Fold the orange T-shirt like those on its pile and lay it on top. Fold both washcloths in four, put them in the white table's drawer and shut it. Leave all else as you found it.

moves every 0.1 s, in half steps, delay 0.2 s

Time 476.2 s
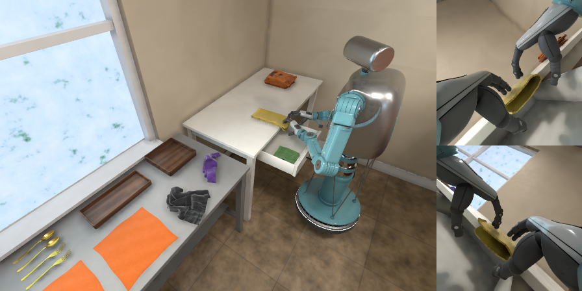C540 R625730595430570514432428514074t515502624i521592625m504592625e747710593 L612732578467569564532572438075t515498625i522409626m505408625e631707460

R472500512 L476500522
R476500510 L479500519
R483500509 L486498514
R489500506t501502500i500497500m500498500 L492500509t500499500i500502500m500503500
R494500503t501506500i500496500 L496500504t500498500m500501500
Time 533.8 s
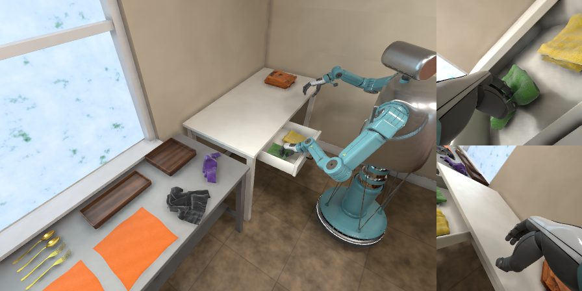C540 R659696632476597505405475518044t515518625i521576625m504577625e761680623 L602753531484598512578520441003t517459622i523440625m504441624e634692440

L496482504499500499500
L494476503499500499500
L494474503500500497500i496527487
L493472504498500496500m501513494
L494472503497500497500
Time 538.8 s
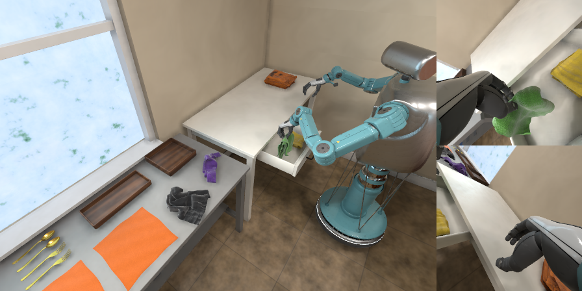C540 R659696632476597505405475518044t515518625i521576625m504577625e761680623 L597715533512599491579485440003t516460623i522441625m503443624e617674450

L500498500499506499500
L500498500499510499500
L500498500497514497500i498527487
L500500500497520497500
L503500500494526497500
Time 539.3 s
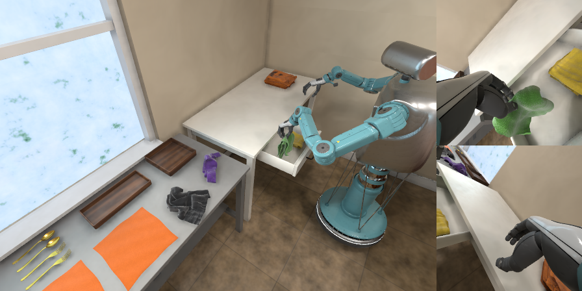C540 R659696632476597505405475518044t515518625i521576625m504577625e761680623 L597714533512599489575484436003t517460623i522441625m503443624e617674450

L503498500494528497500
L501496501494530494500
L501498501494532494500t504464480
L503498500493534496500m502511495
L503498500493536496500
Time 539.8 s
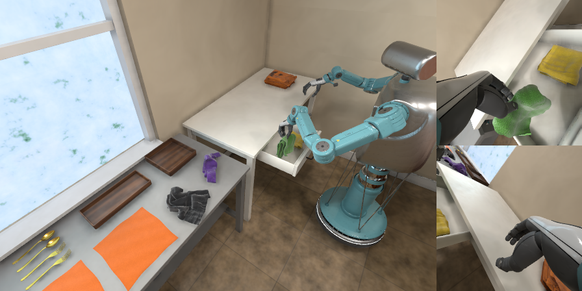C540 R659696632476597505405475518044t515518625i521576625m504577625e761680623 L598714532512598481557478421002t517460623i520441625m503444624e616672450

L503498500493536496500
L503500500491534495500
L503498500490532496500
L503498500491530497500e493486516
L503500500491530497500
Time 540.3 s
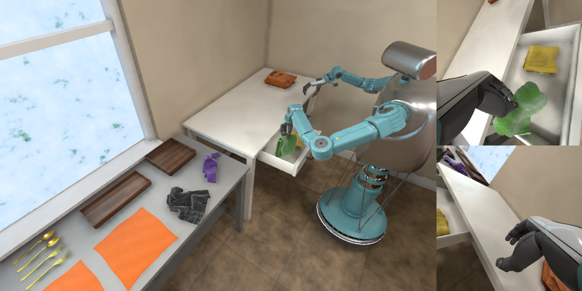C540 R659696632476597505405475519044t515518625i521576625m504577625e761680623 L598714532508595471528470409002t519460623i520441625m503445624e615670453

L503500500491528497500
L503502500490528499500t502464479i500528487
L500502500489530500500
L501502499487532502500m501510495
L501504499486532503500t501463479
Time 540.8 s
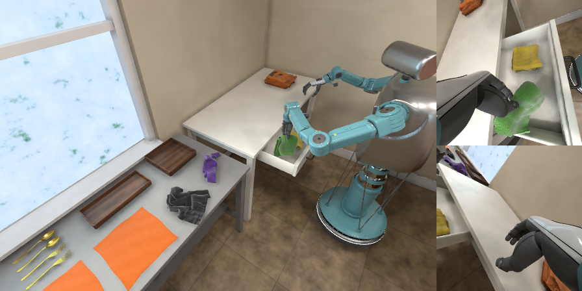C540 R658696632476597505405476519044t515518625i521576625m504577625e761680622 L599714531500592462501462408001t520460624i520441625m503446624e613668458

L500504497485532505500
L500504497485534505500
L500506494485534505500
L501506496485532505500
L500504494486530506500
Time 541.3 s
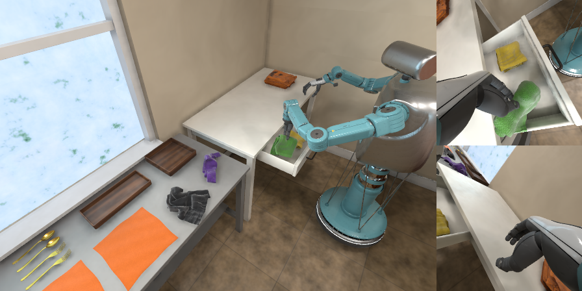C540 R659696632476597505405476519044t515518625i521576625m504577625e761680622 L598715530484586452475450417000t521460624i520441625m503447624e613666465

L500504494486528506500
L500504497487524505500m501509495
L500504497490520504500
L500504497492518503500
L500504497494512503500t499462479i500528487
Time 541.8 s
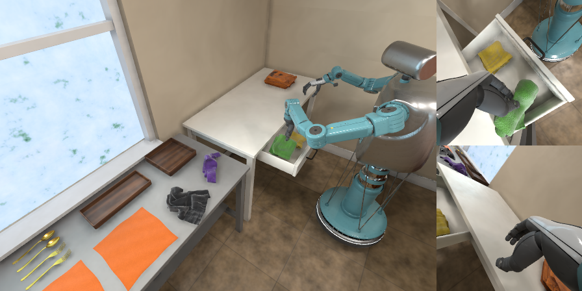C540 R659696632476597505405475519044t515518625i521576625m504577625e761680622 L597716529467579448459439433000t522460624i520442625m503449623e613665470

L501502499496508502500
L501500499
Lt499462478
hold
hold
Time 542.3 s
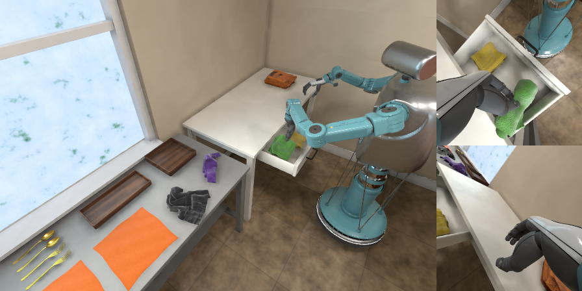C540 R659696632476597505405475518044t515518625i521576625m504577625e761680622 L597716528461576448454436439000t522460624i520442626m503449623e613665471

hold
hold
hold
hold
hold
hold
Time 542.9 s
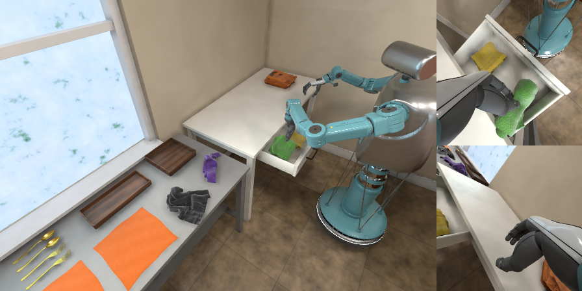C540 R659696632476597505405475518044t515518625i521576625m504577625e761680622 L597716528462576448454436439000t522460624i520442626m503449623e613665471

hold
hold
L500500497497498500500
L501502493496496499500
L504504487493494499500
L505506483490492496500
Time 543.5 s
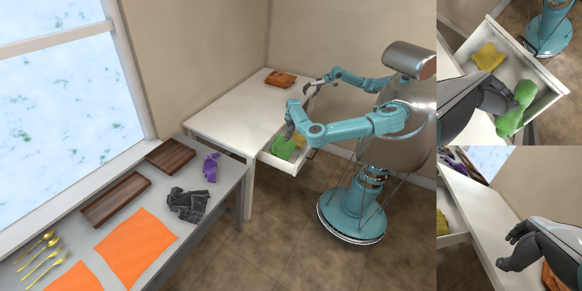C540 R659696632476597505405475518044t515518625i521576625m504577625e761680622 L597716528462576448454435439000t522460624i520442626m503449623e613665471

L507506481487490496500
L507508484487490496500
L505508486489490495500
L504510490490492496500
L503512494
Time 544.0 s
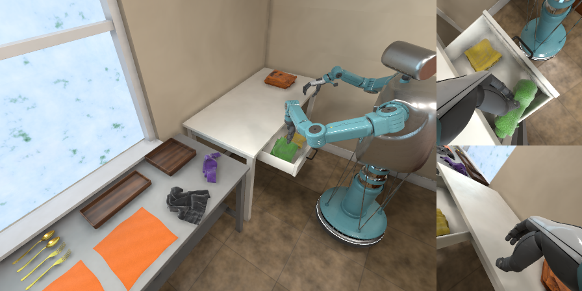C540 R659696632476597505405475518044t515518625i521576625m504577625e761680622 L599717524468572438457431442000t522460624i520442625m503450623e613665472

L503514500496498499500
L501516501497496500500m502507496
L503520503497498500500
L504520504497498500500
L506518506i499528486
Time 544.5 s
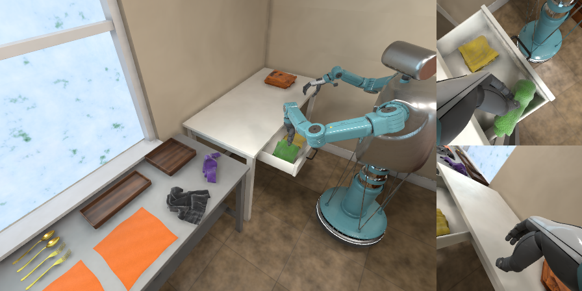C540 R659696632476597505405475519044t515518625i521576625m504577625e761680622 L600721522473569433458429444000t522460624i520442625m503450623e614667474

L507514510499500501500
L509512517
L512512528499500501500
L514510535499500501500
L515510536499500501500
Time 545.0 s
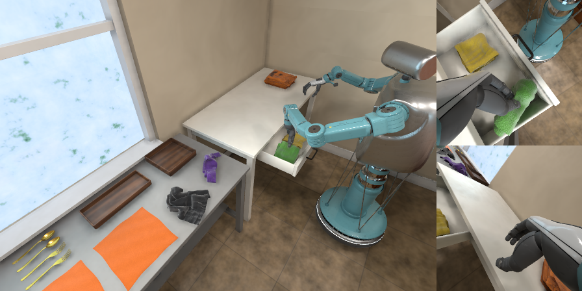C540 R659696632476597505405475518044t515518625i521576625m504577625e761680622 L601725524473568432459428445000t523460624i521442626m504450623e615669477

L515512536499500501500
L514514535
L512514531
L512516531
L512520531
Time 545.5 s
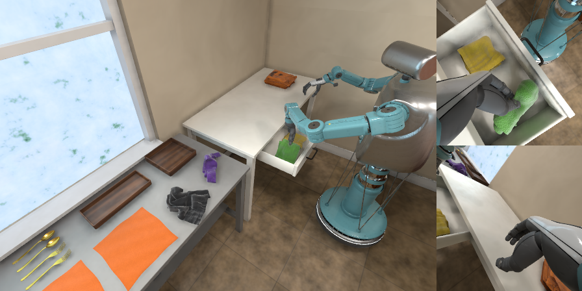C540 R659696632476597505405476519044t515518625i521576625m504577625e761680622 L605729534473567431459427445000t523460624i521442626m504450623e619670487

L512522531
L509522528
L508522527
L508522527501500499500
L509524525
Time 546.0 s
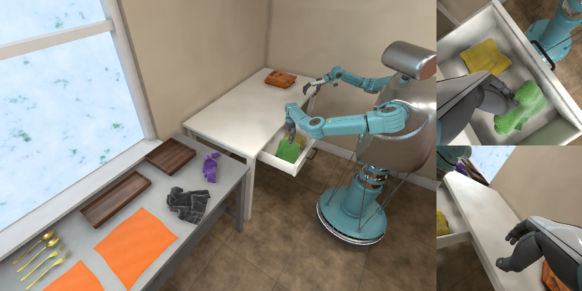C540 R659696632476597505405476519044t515518625i521576625m504577625e761680622 L608734542473567431459427445000t523460624i521442626m504450623e624672496

L508524524504500498500
L505524518504500498500
L503522511504500498500
L500522506506502497500
L499522501508502497500
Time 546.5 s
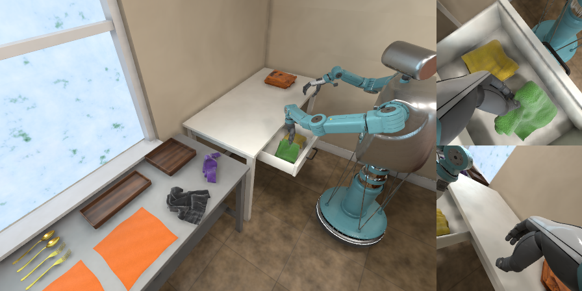C540 R659696632476597505405476519044t515518625i521576625m504577625e761680622 L610740548474569432458429444000t523460624i521442626m504450623e629673503

L499522499510502496500
L499522499510502496500
L499520499511502497500
L500518497511504497500
L500514497508502497500
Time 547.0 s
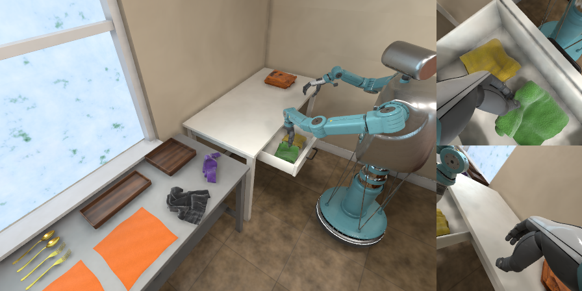C540 R658696632476597505405475518044t515518625i521576625m504577625e761680622 L610746549476574438455434440000t523460624i521442626m504449623e630676502

L500508500506502497500
L500504500
hold
hold
hold
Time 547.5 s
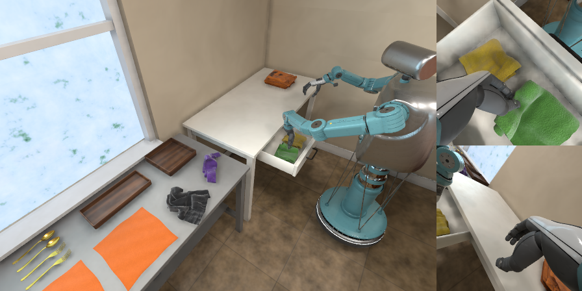C540 R659696632476597505405475519044t515518625i521576625m504577625e761680622 L610750549476579443452439437000t523460624i521442626m504449623e629678498

Lt497465480i498526487m500507496
Lt495479491i499517494m500501499
Lt493499498i500504498m500494501
Lt492504500i500501499m500493502
Lt490508500i499497499m500489502
L500500500503500500500t492504500i499499500m500493502e493494496
Lt494508500i499495500m501491501e491496495
L500498500t497505499i500497500m500498500
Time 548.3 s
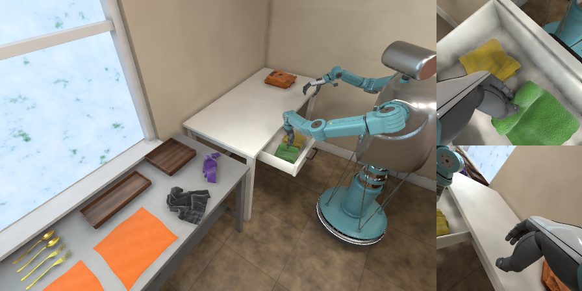C540 R659696632476597505405475518044t515518625i521576625m504577625e761680622 L610750549476579443452440436012t516467624i521440625m504440625e629678498

L500498500501500499500t501505500i500495500m500497500
Lt503501500i501498500m500500499
L500498500503500500500t503503500i500496500m500497499
L501498501t502501500i500498500m500498500
L503496506503500497500t501503500i500497500m500496500
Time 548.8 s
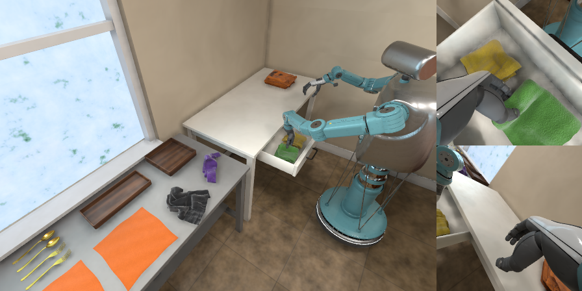C540 R659696632476597505405475518044t515518625i521576625m504577625e761680623 L610749549476580445452441435023t514473624i521434625m504435625e627677497

L506494508503502497500t500503500i500497500
L509490511504502498500m500497500
L512488514507500498500t500503500i500498500m500498500
L512486514508500497500
L510484512507502496500i500498500m500498500
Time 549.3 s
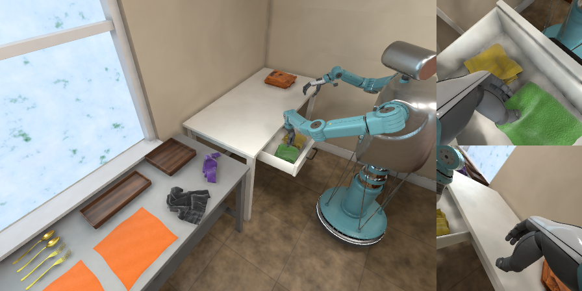C540 R659696632476597505405475519044t515518625i521576625m504577625e761680623 L612748551477582448450444434031t515476624i521430625m504430625e627677496

L507480510507502498500
L507476507507502498500t500501500
L507474504510502498500i500499500m500499500
L507470504510504498500t500502500i500499500m500499500
L506468503510504498500
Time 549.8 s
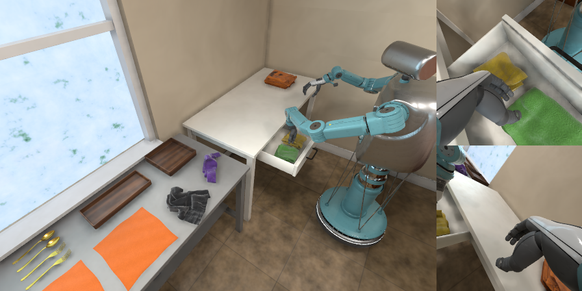C540 R659696632476597505405475518044t515518625i521576625m504577625e761680623 L615743554478586454448450431035t515478624i521428625m504428625e625677494

L504466501511502497500i500499500m500499500
L501466496511498497500
L500464492513496495500t500501500
L500462489515492495500
L498462484515490495500i500499500m500499500
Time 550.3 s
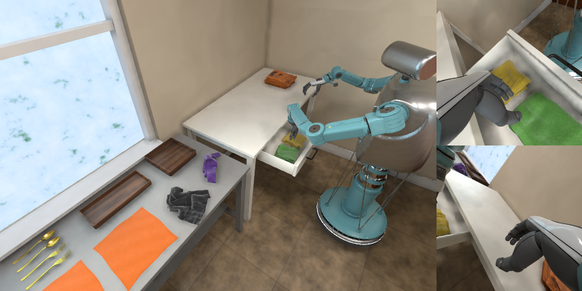C540 R659696632476597505405475518044t515518625i521576625m504577625e761680623 L616734555480591464446459426038t515480624i521426626m504426625e622676487

L497460480515488495500
L498460479517486494500t500501500
L497462477515484493500
L497464477515486493500
L497468480514488494500
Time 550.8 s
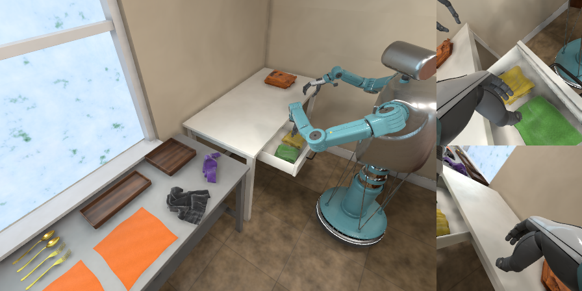C540 R659696632476597505405475518044t515518625i521576625m504577625e761680623 L615723550487596477453473416040t515481624i521426626m504426625e618675474

L497474483511488494500t500501500i500499500m500499500
L498482487507490496500
L498488493504494498500
L500496497501498499500e497492492
hold
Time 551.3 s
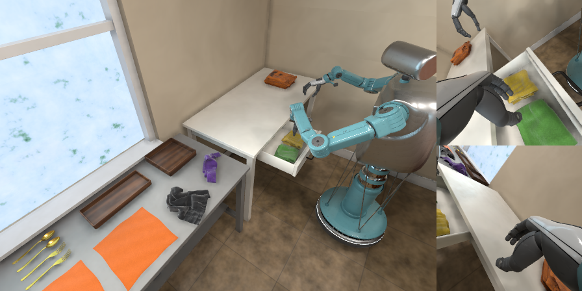C540 R659696632476597505405475518044t515518625i521576625m504577625e761680623 L615716546494599486462484409042t515481624i521425626m504425625e617675463

hold
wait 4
L499498501
hold
L500500500
hold
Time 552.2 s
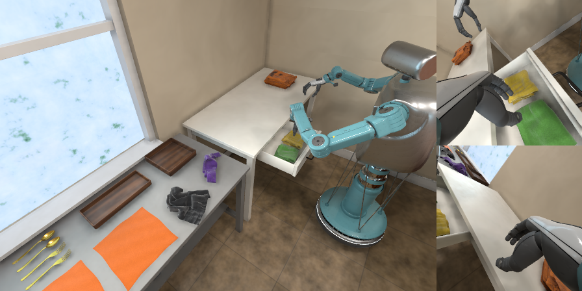C540 R659696632476597505405475518044t515518625i521576625m504577625e761680622 L615716546494599486462485409042t515482624i521425626m504425625e616674462

hold
L504502496
L512504490
L521506481
L528508474
L535512467
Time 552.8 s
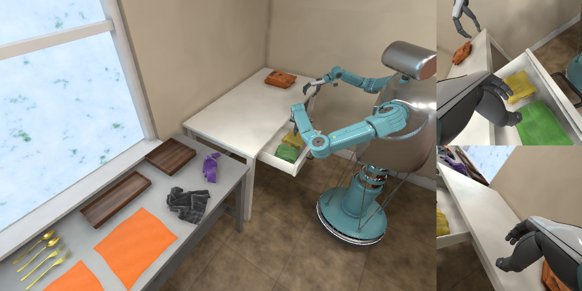C540 R658696632476597505405475518044t515518625i521576625m504577625e761680622 L617716545494599486462485409042t515482624i521425626m504425625e616674461

L542512462
L546514461
L544516459
L543516461
L542516462497500500500
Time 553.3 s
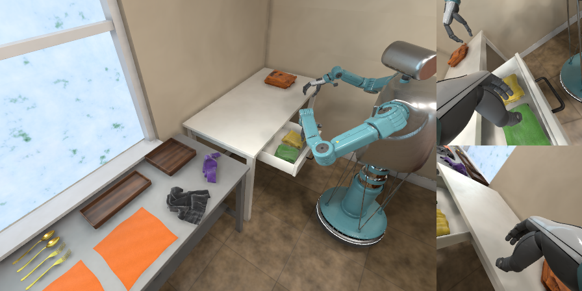C540 R659696632476597505405475518044t515518625i521576625m504577625e761680622 L627720535494599486462485409042t515482624i521425626m504425625e618676451

L540516464
L540518464
L542518462
L544520462500502500500
L540522464
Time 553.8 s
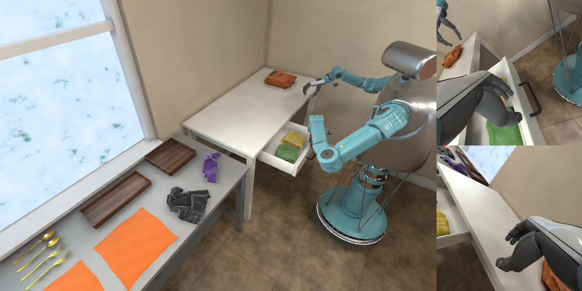C540 R659696632476597505405475518044t515518625i521576625m504577625e761680622 L638724525494599485462484409042t515482624i521425626m504425625e621677441

L537522467
L532524472
L524526478
L517530485
L511536488
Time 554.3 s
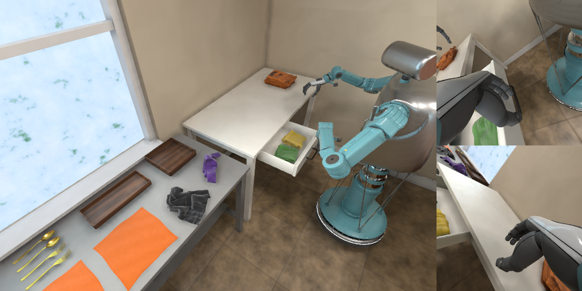C540 R659696632476597505405475518044t515518625i521576625m504577625e761680622 L648730516493599485462484409042t515482624i521425626m504425625e625677433

L508542491
L507548493503498500500
L508550494504498498500
L508548494504498498500
L507544496504498498500
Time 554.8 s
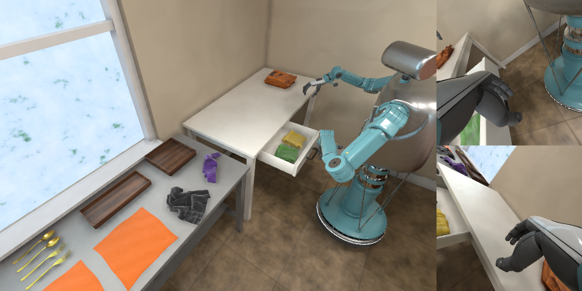C540 R659696632476597505405475518044t515518625i521576625m504577625e761680622 L651741513494599486462485409042t515482624i521425626m504425625e629680430

L504538496
L503528497501498499500
L501518499
L500510500
L500504500
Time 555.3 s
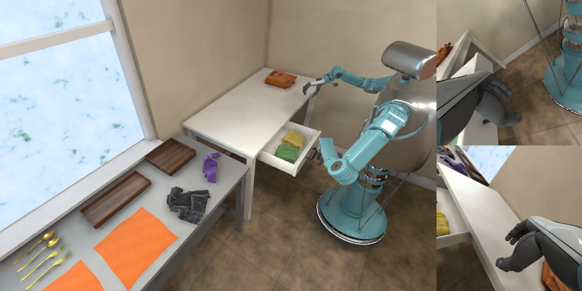C540 R659696632476597505405475518044t515518625i521576625m504577625e761680622 L652751512496599488464488408042t515482624i521425626m504425625e632683428

hold
hold
L497500503
L493500504
L486500509
L483500512
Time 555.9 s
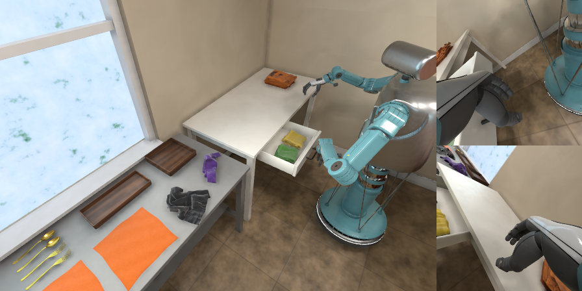C540 R659696632476597505405475518044t515518625i521576625m504577625e761680622 L652752513496599488464488408042t515482624i521425626m504425625e633684428

L481500515
L479500516
L476500519501500501500
L469500521
L465500525
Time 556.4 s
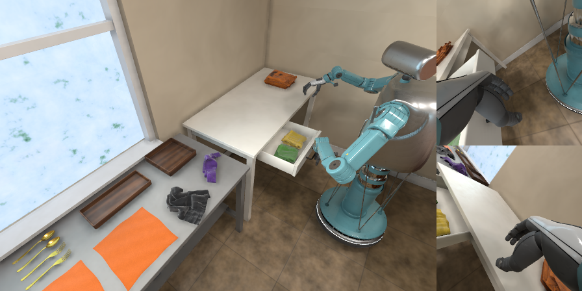C540 R659696632476597505405475518044t515518625i521576625m504577625e761680622 L648752516496599488463488408041t515482624i521425626m505427625e631684431

L464500526m498497501
L461500529
L458500529m497496501
L456500532m497496500
L454500534m497496500
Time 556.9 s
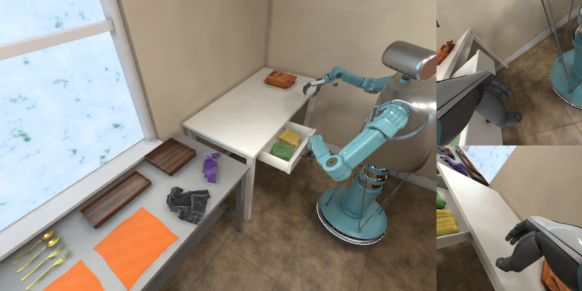C540 R659696632476597505405475518044t515518625i521576625m504577625e761680622 L640752521496599489462488408041t515482624i521425626m505426625e629685436

L451500534
L451498534m497495500
L451500537
L451500537
L451498537e485496539
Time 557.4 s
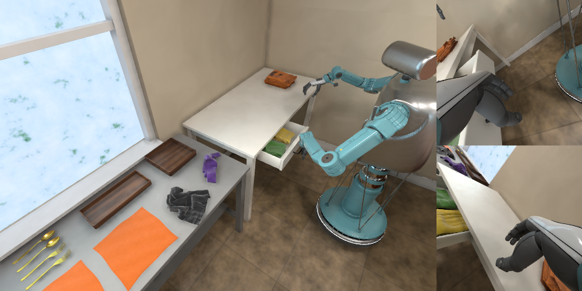C540 R659696632476597505405475518044t515518625i521576625m504577625e761680622 L630752529496599489462488408042t515482624i521425626m504425625e627686443

L453498535m498496501
L453500535
L454500534m499496501
L456498532
L460500531
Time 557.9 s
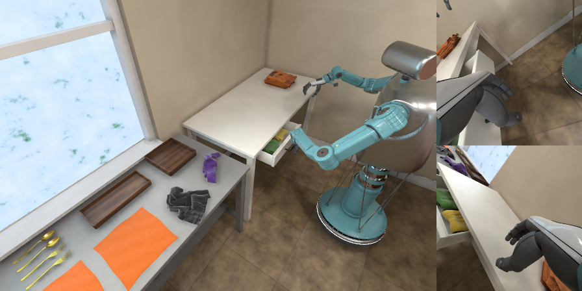C540 R659696632476597505405475518044t515518625i521576625m504577625e761680623 L619752537496599489462488408042t515482624i521425626m504425625e624685453

L461500529
L464500526
L468498525
L471498522
L472500520m498497500
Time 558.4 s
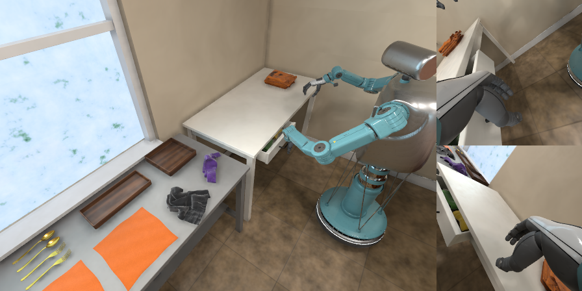C540 R659696632476597505405475518044t515518625i521576625m504577625e761680623 L610752544496599489462488408042t515482624i521425626m504424626e623685462

L474500522
L475500520
L476498519
L478498518
L478500518
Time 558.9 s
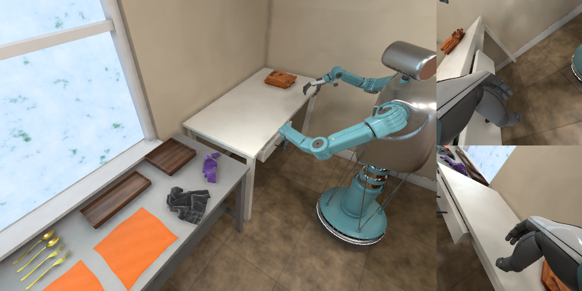C540 R659696632476597505405475518044t515518625i521576625m504577625e761680623 L605752548496599489463488408042t515482624i521425626m504425625e623684469

L479500516
L479500516
L482498513
L483500512
L488500510
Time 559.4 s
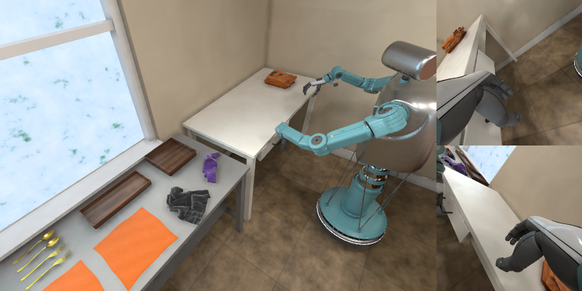C540 R659696632476597505405475518044t515518625i521576625m504577625e761680623 L600752551496599489463488408042t515482624i521425626m504425625e623683475

L490500507
hold
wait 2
L494500506
L492498506m499497501
L489498509
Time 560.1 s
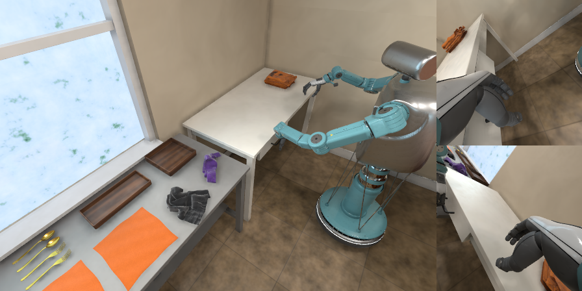C540 R659696632476597505405475518044t515518625i521576625m504577625e761680623 L599752552496599489463488408042t515482624i521425626m504424625e623683478

L488500510
L489500509
L489500509m498498500
L490500507
L492500506
